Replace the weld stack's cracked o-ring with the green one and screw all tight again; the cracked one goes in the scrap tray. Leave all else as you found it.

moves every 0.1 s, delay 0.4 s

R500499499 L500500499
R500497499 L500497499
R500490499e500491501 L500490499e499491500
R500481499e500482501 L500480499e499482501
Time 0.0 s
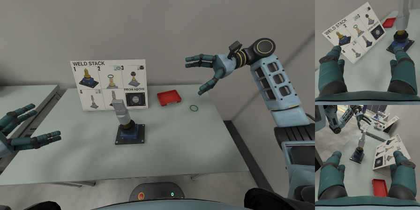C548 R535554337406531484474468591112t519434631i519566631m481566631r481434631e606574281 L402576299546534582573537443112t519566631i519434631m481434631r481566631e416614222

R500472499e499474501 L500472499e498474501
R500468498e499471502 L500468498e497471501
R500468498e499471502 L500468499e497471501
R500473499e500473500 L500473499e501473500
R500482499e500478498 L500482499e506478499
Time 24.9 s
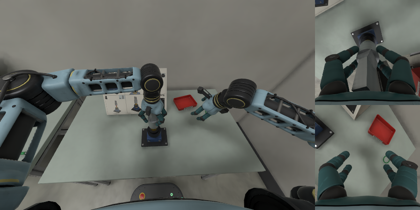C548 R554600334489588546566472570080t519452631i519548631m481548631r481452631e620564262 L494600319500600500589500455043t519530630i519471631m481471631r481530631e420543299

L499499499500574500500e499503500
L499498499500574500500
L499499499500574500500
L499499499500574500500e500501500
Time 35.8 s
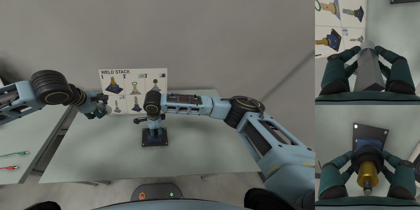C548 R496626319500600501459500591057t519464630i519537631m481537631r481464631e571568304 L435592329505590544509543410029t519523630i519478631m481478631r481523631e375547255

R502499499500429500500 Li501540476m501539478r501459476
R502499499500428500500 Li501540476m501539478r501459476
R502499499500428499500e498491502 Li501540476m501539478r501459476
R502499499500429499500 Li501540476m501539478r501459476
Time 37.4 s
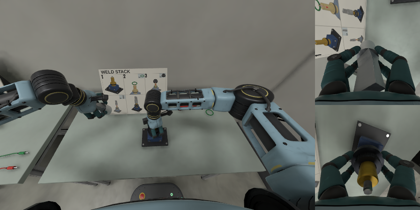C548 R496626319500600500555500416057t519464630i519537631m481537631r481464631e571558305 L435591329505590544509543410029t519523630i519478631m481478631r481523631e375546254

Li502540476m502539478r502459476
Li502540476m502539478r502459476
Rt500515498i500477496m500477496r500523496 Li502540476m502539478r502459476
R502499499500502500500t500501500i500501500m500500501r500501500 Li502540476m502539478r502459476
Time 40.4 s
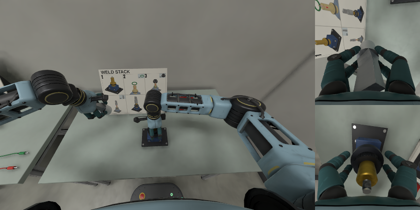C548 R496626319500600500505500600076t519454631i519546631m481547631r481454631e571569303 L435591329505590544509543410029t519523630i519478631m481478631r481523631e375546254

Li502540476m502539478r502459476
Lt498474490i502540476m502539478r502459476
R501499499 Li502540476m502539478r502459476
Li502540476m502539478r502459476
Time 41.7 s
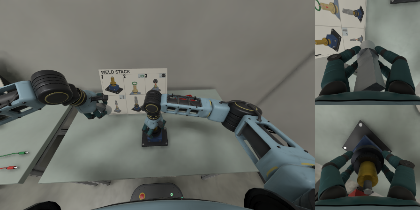C548 R496626319500600500571500570062t519460631i519538631m481539632r481461631e571572302 L435591329505590544509543410029t519523631i519478631m481478631r481523631e375547255

R502499499500431500500t499529492r500544484e500489503 Li502540476m502539478r502459476
R502499499500430500500 Li502540476m502539478r502459476
R502499499500430500500 Li502540476m502539478r502459476
R502499500500430500500 Li502540476m502539478r502459476
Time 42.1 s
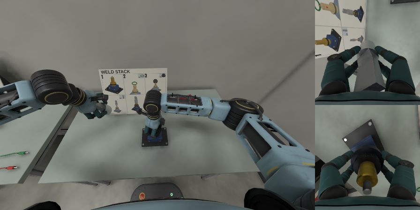C548 R496626319500600500527500596057t520463630i519536631m481537631r481463631e571570303 L435591329505590544509543410029t519523630i519478631m481478631r481523631e375546254

R502499500500431500500 Li502540476m502539478r502459476
R502499500500431500500e498489503 Li502540476m502539478r502459476
R502499500499430500500 Li502540476m502539478r502459476
R502499500500430500500 L502498499i502540476m502539478r502459476
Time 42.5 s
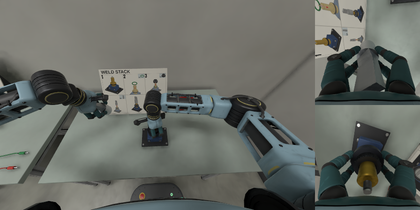C548 R496626319500600501449500586057t520464630i519537631m481537631r481463631e571567304 L435591329505590544509543410029t519523630i519478631m481478631r481523631e375546254

R502499499500430500500 Li502540476m502539478r502459476
R502499499500431500500 Li502540476m502539478r502459476
R502499499500431499500 Li502540476m502539478r502459476
R502499500500431500500e498491502 Li502540476m502539478r502459476
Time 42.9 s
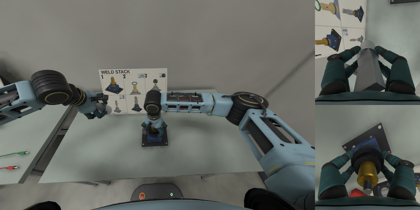C548 R496626319500600500403500524057t520464630i519537631m481537631r481463631e571564304 L435591329505590544509543410029t519523630i519478631m481478631r481523631e375546255

R502499499500430500500 Li502540476m502539478r502459476
R502499500500430500500 Li502540476m502539478r502459476
R502499499501430500500 Li502540476m502539478r502459476
R502499500501430500500 Li502540476m502539478r502459476
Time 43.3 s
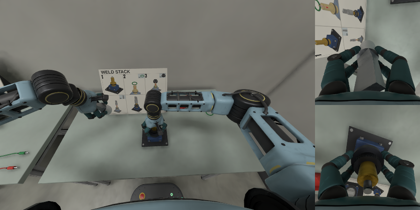C548 R496626319500600500415500447057t520464630i519537631m481537631r481464631e571562305 L435591329505590544509543410029t519523631i519478631m481478631r481523631e375546255

R502499500501431500500e499494501 Li502540476m502539478r502459476
R502499500500431500500 Li502540476m502539478r502459476
R502499500500431500500i501456484m501457485r501543484 Li502540476m502539478r502459476
R502499500501434500500i501456484m501457485r501543484 Li502540476m502539478r502459476
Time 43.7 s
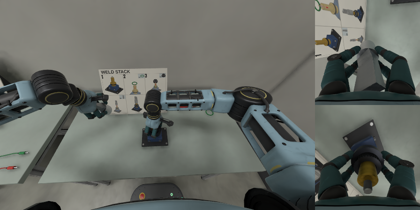C548 R496626319500600500479500402057t520464630i519537631m481537631r481463631e571560305 L435591329505590544509543410029t519523631i519478631m481478631r481523631e375546255

R502499500501452500500i501456484m501457485r501543484 Li502540476m502539478r502459476
Ri501456484m501457485r501543484 Li502540476m502539478r502459476
Ri501456484m501457485r501543484 Li502540476m502539478r502459476
Ri501456484m501457485r501543484 Li502540476m502539478r502459476
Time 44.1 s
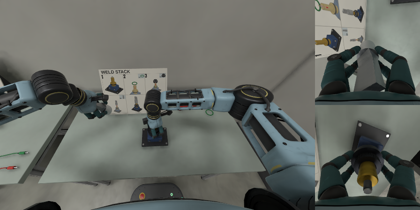C548 R496626319500600499555500417056t520464630i519536631m481537631r481463631e571559305 L435591329505590544509543410029t519523630i519478631m481478631r481523631e375546255

Ri501456484m501457485r501543484 Li502540476m502539478r502459476
Ri501456484m502457485r501543484 Li502540476m502539478r502459476
Rt499515498i501476495m501477496r501524495 Li502540476m502539478r502459476
R502499500500502500500t500501500i500501500m500501500r500501500e498495501 Li502540476m502539478r502459476
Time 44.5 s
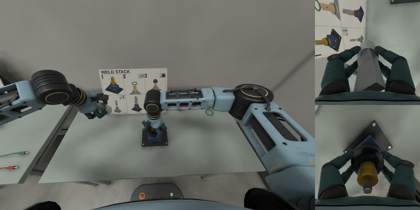C548 R496626319500600500579500438056t520464630i519536631m481537631r481463631e570558305 L435591329505590544509543410029t519523630i519478631m481478631r481523631e375546255

R502499500500505500500t500498500i500502500m500502500r500498500e498495501 Li502540476m502539478r502459476
R502499499501508500500t500496500i500504500m500503500r500496500e501498500 Li502540476m502539478r502459476
R502499499501521500500t500491500i500508500m500508500r500492500 Li502540476m502539478r502459476
R502499499501541500500t499491501i500508500m500508500r500491500 Li502540476m502539478r502459476
R501499499500560500500t499495501i500505500m500505500r500494500 Li502540476m502539478r502459476
R501499499500571500500t499499500m500501500r500498500e499503500 Li502540476m502539478r502459476
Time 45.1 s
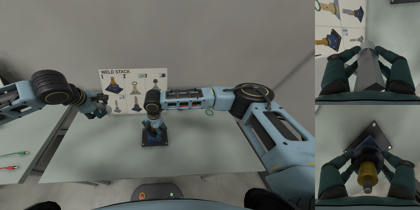C548 R496625319500600499577500436062t520461630i519539631m481540631r481461631e570557306 L435591329505590544509543410029t519523631i519478631m481478631r481523631e375546255

R501500499500575500500r500501500 Li502540476m502539478r502459476
R501500499500576500500 Li502540476m502539478r502459476
R501500499500576500500 Li502540476m502539478r502459476
R501499499500576500500 Li502540476m502539478r502459476
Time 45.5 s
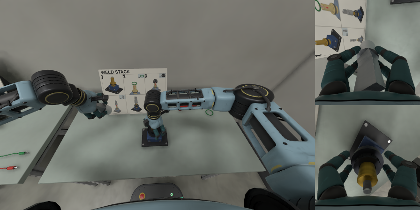C548 R496625319500600500539500408077t519453631i519546631m481547631r481453631e570559305 L435591329504590544509543410029t519523631i519478631m481478631r481523631e375547254

R501499499500575500500e500505499 Li502540476m502539478r502459476
R501499499500575500500 Li502540476m502539478r502459476
R501500499500575500500 Li502540476m502539478r502459476
R501500499500576500500 Li502540476m502539478r502459476
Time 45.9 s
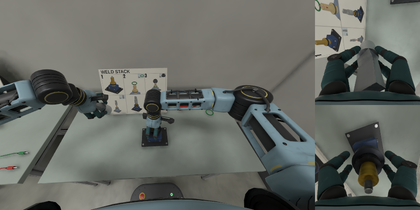C548 R496625319500600500455500411077t519454631i519546631m481546631r481454631e571561305 L435591329505590544509543410029t519523631i519478631m481478631r481523631e375546254

R501500499501576500500e502508498 Li502540476m502539478r502459476
R501499499501576500500 Li502540476m502539478r502459476
R501499499501576500500 Li502540476m502539478r502459476
R501499498500576501500e502507498 Li502540476m502539478r502459476
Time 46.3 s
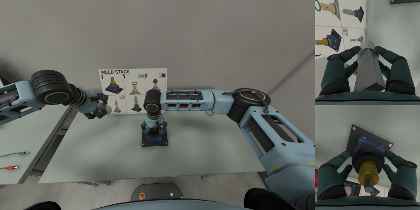C548 R496625319500600500403500477077t519454631i519546631m481546631r481454631e571563305 L435591329505590544509543410029t519523631i519478631m481478631r481523631e375546254

R501500498500576501500 Li502540476m502539478r502459476
R501500499500575501500 Li502540476m502539478r502459476
R501500499500575500500 Li502540476m502539478r502459476
R502499499500575500500e499508498 Li502540476m502539478r502459476
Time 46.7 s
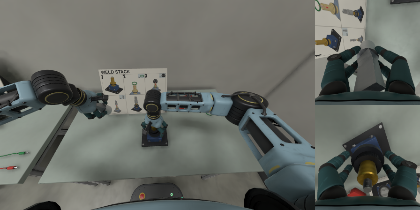C548 R496625319501600500420500560077t519454631i519546631m481546631r481454631e571566304 L435591329505590544509543410029t519523631i519478631m481478631r481523631e375546254

R501499499500576500500 Li502540476m502539478r502459476
R501499499501576500500 Li502540476m502539478r502459476
R501500498500563500500 Li502540476m502539478r502459476
R501500498501539500500 Li502540476m502539478r502459476
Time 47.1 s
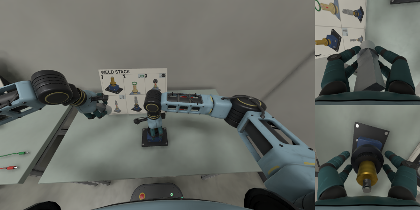C548 R496626319500600500494500600077t519454631i519546631m481546631r481454631e571569303 L435591329505590544509543410029t519523631i519478631m481478631r481523631e375546254

Li502540476m502539478r502459476
R501499499500505500500 Lt499474490i502540476m502539478r502459476
R501499499500501500500 Li502540476m502539478r502459476
Li502540476m502539478r502459476
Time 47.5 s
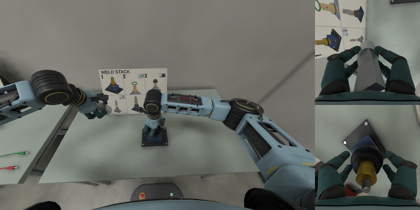C548 R496625319500600500568500573077t519454631i519546631m481546631r481454631e571572302 L435591329505590544509543410029t519523631i519478631m481478631r481523631e375546254

Li502540476m502539479r502459476
Rt500507500i500494500m500495500r500505500 Li502540476m502539479r502459476
R501500499500498500500t500513500i500488500m500489500r500511500 Li502540476m502539478r502459476
R501500499500496500500t500513500i500488500m500489500r500512500 Li502540476m502539478r502459476
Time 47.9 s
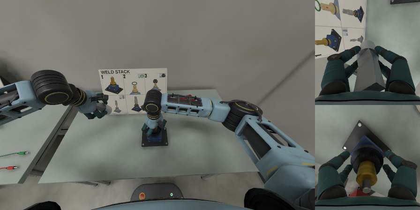C548 R496625319500600500574500567077t519454631i519546631m481546631r481454631e571572302 L435591329505590544509543410029t519523631i519478631m481478631r481523631e375546254

R501499499500493500500t500503501i500489500m500489500r500511500 Li502540476m502539479r502459476
R502499500500489500500t500506499i500492499m500493499r500508499 Li502540476m502539479r502459476
R502499500500472500500t500518497i500474495m500476495r500525495 Li502540476m502539479r502459476
R502499499500453500500t500529493i500459487m500461488r500541487e501491503 Li502540476m502539478r502459476
R502499499500438500500t499531491i500456484m500458485r500545484 Li502540476m502539478r502459476
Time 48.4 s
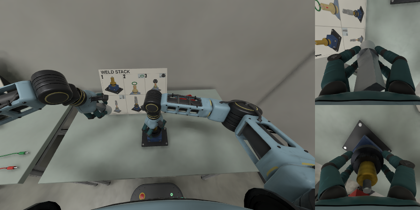C548 R496626319500600500573500569061t519462631i519539631m481539631r481461631e571572302 L435591329505590544509543410029t519523631i519478631m481478631r481523631e375546255

R502499499500432500500 Li502540476m502539479r502459476
R502499500500430500500 Li502540476m502538479r502459476
R502499500500430500500t499529492i500456483e500488503 Li502540476m502539479r502459476
R502499500500430500500 Li502540475m502539478r502459475
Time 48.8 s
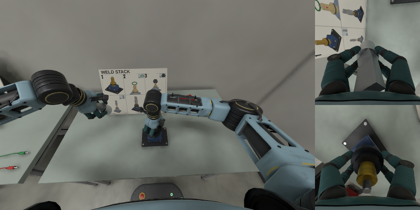C548 R496625319500600500545500590058t519463631i519537631m481536631r481462631e571570303 L435591329505590544509543410029t519523631i519478631m481478631r481523631e375547255

R502499500500430500500 Li502540475m502539478r502459475
R502499500500430500500 Li502540476m502538478r502459476
R502499499499429500500 Li502540476m502538478r502459476
R502499499500429500500e500491502 Li502540476m502538479r502459476
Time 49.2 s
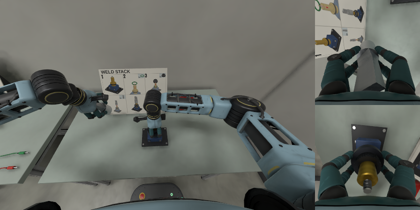C548 R496625319500600500467500594057t519464630i519537631m481536631r481463631e571567304 L435591329505590544509543410029t519523631i519478631m481478631r481523631e375546255

R502499499500429500500 Li502540476m502538479r502459476
R502499499500430500500 Li502540476m502538479r502459476
R502499499500430500500 Li502540476m502538479r502459476
R502499499500430500500 Li502540476m502538479r502459476
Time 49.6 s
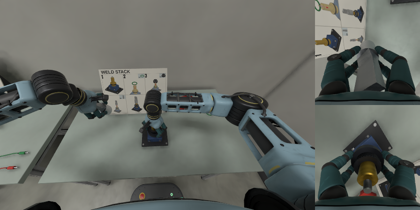C548 R496626319500600500409500542057t519464630i519537631m481536631r481463631e571565304 L435591329505590544509543410029t519523631i519478631m481478630r481523631e375546255

R502499499500430500500e498491502 Li502540476m502538479r502459476
R502499499500430499500 Li502540476m502538479r502459476
R502499499500430499500 Li502540476m502538479r502459476
R502499499500430500500 Li502540476m502538479r502459476
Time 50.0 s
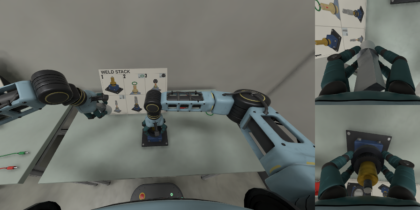C548 R496625319500600500407500463057t519464630i519537631m481537631r481463631e571562305 L435591329505590544509543410029t519523631i519478631m481478631r481523631e375546255

R502499499500430500500 Li502540476m502538479r502459476
R503499499500430500500e499493501 Li502540476m502538479r502459476
R502499499501430500500 Li502540476m502538479r502459476
R502499499501430500500 Li502540476m502538479r502459476
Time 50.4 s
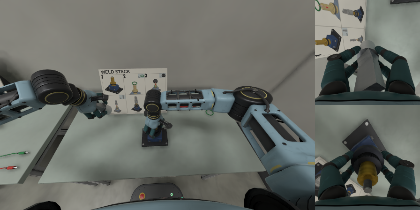C548 R496625319500600500462500407057t519464630i519537631m481537631r481463631e571560305 L435591329505590544509543410029t519523631i519478631m481478631r481523631e375546255

R502499500501434500500 Li502540476m502538479r502459476
R503499500500452500500 Li502540476m502538479r502459476
Li502540476m502538479r502459476
Li502540476m502538479r502459476
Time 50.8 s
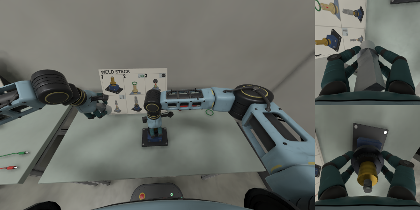C548 R496625319500600500540500408057t519464630i519537631m481536631r481463631e571558305 L435591329505590544509543410029t519523631i519478631m481478631r481523631e375546255

Li502540476m502538479r502459476
Li502540476m502538479r502459476
R502499500501500500500 Li502540476m502538479r502459476
Li502540476m502538479r502459476
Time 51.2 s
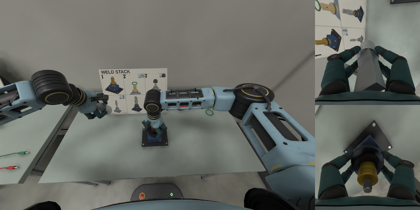C548 R496625319500600500580500440057t519464630i519537631m481536631r481463631e571558306 L435591329505590544509543410029t519523631i519478631m481478631r481523631e375546255

Li502540476m502538479r502459476
R502499500500501500500t500515497i500476495m500477495r500523495 Li502540476m502538479r502459476
R502499500500502500500t500500499i500499500m500500501r500499500 Li502540476m502538479r502459476
R502499500500505500500t500498500i500502500m500502500r500498500 Li502540476m502538478r502459475
R502499500501508500500t500497500i500504500m500504500r500496500 Li502540476m502538478r502459475
R502499499501521500500t500492501i500509500m500508500r500492500 Li502540476m502538479r502459476
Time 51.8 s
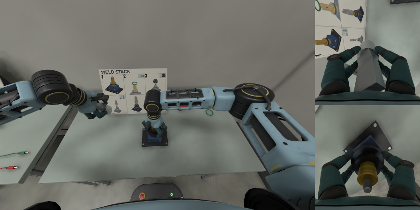C548 R496625319500600500581500441057t519464630i519537631m481537631r481463631e570558306 L435591329505590544509543410029t519523631i519478631m481478631r481523631e375546255

R502499499500541500500t500492501m500508500r500492500e500500500 Li502540476m502538479r502459476
R501499498500560500500t500495501i500505500r500495500 Li502540476m502538479r502459476
R501499499500571500500i500501500m500502500r500499500 Li502540476m502538478r502459475
R501500499500574500500 Li502540476m502538478r502459475
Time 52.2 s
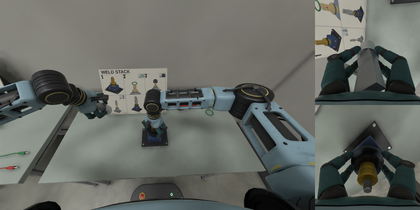C548 R496625319500600500577500436064t519460630i519540631m481540631r481459631e570558305 L435591329505590544509543410029t519523631i519478631m481478630r481523631e375546255

R501500499500575500500e501506499 Li502540476m502538479r502459476
R501500499500575500500 Li502540476m502538479r502459476
R501499499500575500500 Li502540476m502538478r502459475
R501499499500575500500e501506499 Li502540476m502538478r502459475
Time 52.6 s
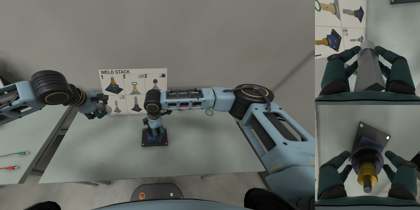C548 R496625319500600500522500402077t519454631i519546631m481547631r481453631e571559305 L435592329505590544509543410029t519523631i519478631m481478630r481523631e375547254

R501499499500576500500 Li502540476m502538478r502459475
R501500499500576500500 Li502540476m502538479r502459476
R501500499500575500500e500505499 Li502540476m502538479r502459476
R501500499500575500500 Li502540476m502538478r502459475
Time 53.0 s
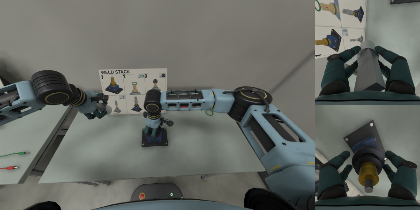C548 R496625319500600500440500420077t519454631i519546631m481547631r481453631e571561305 L435592329505590544509543410029t519523631i519478631m481478630r481523631e375547254

R501499498500575500500 Li502540476m502538478r502459475
R501499498501575500500 Li502540476m502538478r502459475
R501499499501575500500e501508498 Li502540476m502538479r502459476
R501500499500575500500 Li502540476m502538479r502459476
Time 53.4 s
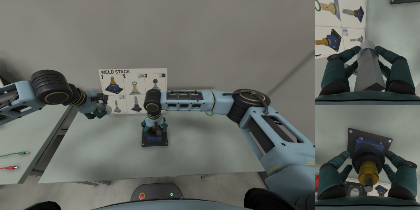C548 R496625319500600500400500494077t519454631i519546631m481547631r481453631e571563304 L435591329505590544509543410029t519523631i519478631m481478631r481523631e375546254

R501500499500576500500 Li502540476m502538478r502459475
R501499499500576500500e500508498 Li502540476m502538478r502459475
R501499499501575500500 Li502540476m502538478r502459475
R501499499501575500500 Li502540476m502538478r502459475
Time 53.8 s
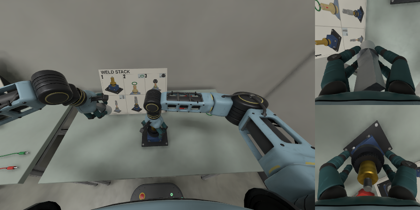C548 R496625319500600500431500572077t519454631i519546631m481547631r481453631e571566304 L435591329505590544509543410029t519523631i519478631m481478631r481523631e375546254

R501500499501575500500 Li502540476m502538478r502459475
R502500498500562500500e500507498 Li502540476m502538478r502459475
R501500499500539501500 Li502540476m502538478r502459475
R501499499501518500500 Li502540476m502538478r502459475
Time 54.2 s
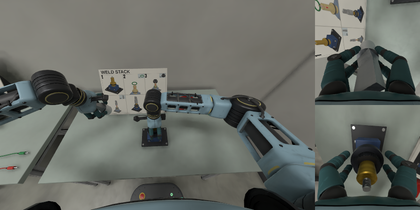C548 R496625319500600500511500599077t519454631i519546631m481547631r481453631e571569303 L435591329505590544509543410029t519523631i519478631m481478630r481523631e375546254

R501499499 Li502540476m502538478r502459475
Li502540476m502538478r502459475
Li502540476m502538478r502459475
Rt499505500i500494500m500495500r500506500 Li502540476m502538478r502459475
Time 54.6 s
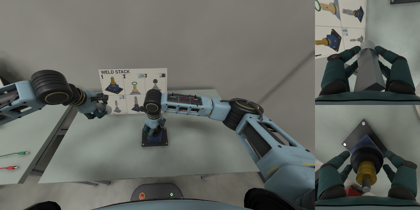C548 R496625319500600500569500573077t519454631i519546631m481547631r481453631e571571302 L435591329505590544509543410029t519523631i519478631m481478630r481523631e375546254

R501499499500498501500t499511500i500488500m500489500r500512500 Li502540476m502538478r502459475
R501499498500496501500t500511500i500488500m500489500r500512500 Li502540476m502538478r502459475
R501499498500493500500t500507500i500488500m500489500r500512500 Li502540476m502538478r502459475
R502500499500489500500i500493499m500494499r500508499 Li502540476m502538478r502459475
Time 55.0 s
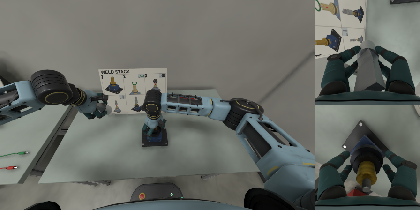C548 R496625319500600500571499571075t519455631i519545631m481546631r481454631e571571303 L435591329505590544509543410029t519523631i519478631m481478630r481523631e375546254

R502499499500472500500t500516497i500475495m500477495r500525495 Li502540476m502538478r502459475
R502499499500453500500t500527493i500460487m500461488r500540487 Li502540476m502538478r501459475
R501499499500439500500t500530492i500456484m500457485r500545484 Li501540476m502538478r501459475
R502498499500433500500 Li501540476m502538478r501459475
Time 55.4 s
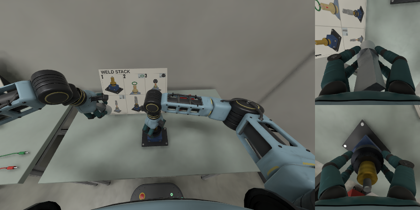C548 R496625319500600500566500576061t519461632i519538631m481538632r481462631e571571303 L435591329505590544509543410029t519523631i519478631m481478630r481523631e375546255

R502498499500431500500i500456483r500543484e500489503 Li501540476m502538478r501459475
R502498499500431500500 Li501540476m502538478r501459475
R502498499500431500500 Li501540476m502538478r501459475
R502498499500432500500 Li501540476m502538478r501459475
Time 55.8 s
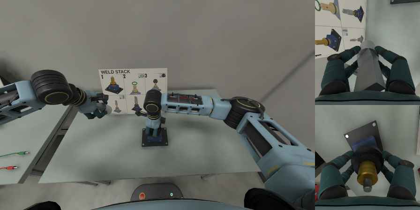C548 R496625319500600500512500599057t519463631i519537631m481536631r481464631e571569303 L435591329505590544509543410029t519523631i519478631m481478630r481523631e375546255

R502498499499432500500 Li501540476m502538478r501459475
R502497499499431500500e499491502 Li501540476m502538478r501459475
R502497499500431500500 Li501540476m502538478r501459475
R502497499500431500500 Li501540476m502538478r501459475
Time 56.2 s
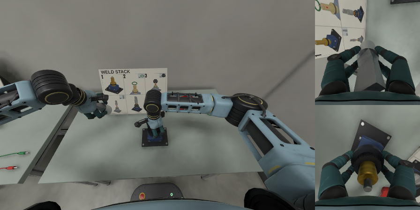C548 R496625319500600501437499578057t520464631i519537631m481537631r481464631e571566304 L435591328505590544509543410029t519523631i519478631m481478630r481523631e375546254

R502497499500432500500 Li501540476m502538478r501459475
R502497499500431499500e498491502 Li501540476m502538478r501459475
R502497499500431499500 Li501540476m502538478r501459475
R502497499500431500500 Li501540476m502538478r501459475
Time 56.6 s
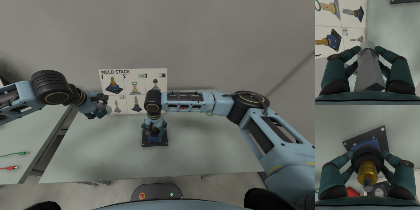C548 R496625319499600500401499510057t520464631i519537631m481537631r481464631e572564304 L435592328505590544509543410029t519523631i519478631m481478630r481523631e375546254

R502497499500432500500 Li501540476m502538478r501459475
R502496499501432500500e498490502 Li501540476m502538478r501459475
R502496499501431500500 Li501540476m502538478r501459475
R502496499501431500500 Li501540476m502538478r501459475
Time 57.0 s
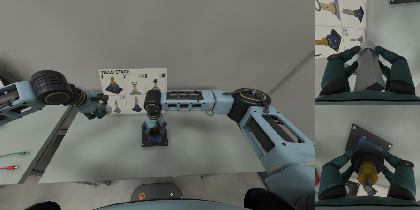C548 R496625319500600500423500436057t520464631i519537631m481537631r481464631e571562305 L435592328505590544509543410029t519523631i519478631m481478630r481523631e375546254

R502496499500431500500 Li501540476m502538478r501459475
R503496499501431500500 Li501540476m502538478r501459475
R503496499501431500500 Li501540476m502538478r501459475
R502496499501435500500i501456483m501457484r501543484e498494501 Li501540476m502538478r501459475
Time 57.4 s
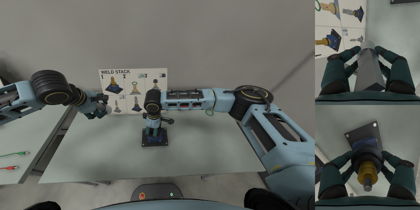C548 R496625319500600500491500400057t519464631i519537631m481537631r481464631e571559305 L435591328505590544509543410029t519523631i519478631m481478630r481523631e375546254

R501498499500454500500e498494501 Li501540476m502538478r501459475
R501499499500475500500 Li501540476m502538478r501459475
Ri501456483m501457484r501543484 Li501540476m501538478r501459475
Ri501456483m501457484r501543484 Li501540476m501538478r501459475
